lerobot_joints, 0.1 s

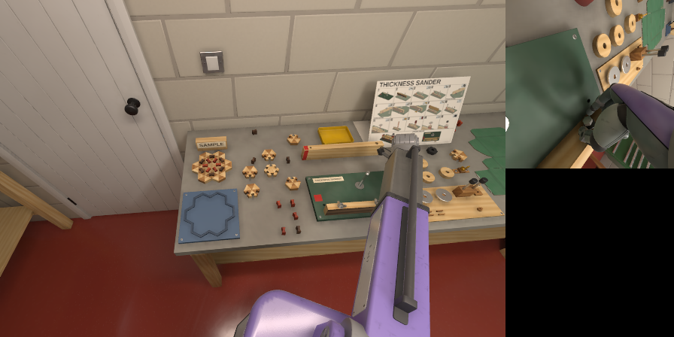R joints 9 81 197 -26 -94 40, 634 -168 45, -64 11 -76, 37 -82 -44, 8, tips 15 28 121, 16 69 122, 7 33 79, -8 29 71, -16 30 61. Torso joints 699. Base. Camera 27 195 831, 57 20 -80, 33 -94 0
{"j1.pos": 9.4, "j2.pos": 81.1, "j3.pos": 196.6, "j4.pos": -26.3, "j5.pos": -94.5, "j6.pos": 40.0, "grip.pos": 9, "thumb_x.pos": 14.8, "thumb_y.pos": 27.9, "thumb_z.pos": 121.3, "index_x.pos": 16.0, "index_y.pos": 69.2, "index_z.pos": 122.4, "middle_x.pos": 6.8, "middle_y.pos": 33.0, "middle_z.pos": 78.7, "ring_x.pos": -8.0, "ring_y.pos": 29.2, "ring_z.pos": 71.0, "little_x.pos": -16.5, "little_y.pos": 30.1, "little_z.pos": 60.7, "t1.pos": 699.0, "forward.pos": 0.0, "left.pos": 0.0, "turn_left.pos": 0.0}

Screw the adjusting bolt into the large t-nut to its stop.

{"j1.pos": 12.4, "j2.pos": 81.5, "j3.pos": 222.8, "j4.pos": -18.3, "j5.pos": -99.7, "j6.pos": 32.8, "grip.pos": 16, "thumb_x.pos": 14.5, "thumb_y.pos": 23.1, "thumb_z.pos": 122.3, "index_x.pos": 15.0, "index_y.pos": 72.6, "index_z.pos": 123.4, "middle_x.pos": 6.8, "middle_y.pos": 34.0, "middle_z.pos": 83.6, "ring_x.pos": -9.0, "ring_y.pos": 30.7, "ring_z.pos": 76.2, "little_x.pos": -17.3, "little_y.pos": 31.0, "little_z.pos": 67.8, "t1.pos": 699.1, "forward.pos": -0.2, "left.pos": -0.1, "turn_left.pos": 0.0}
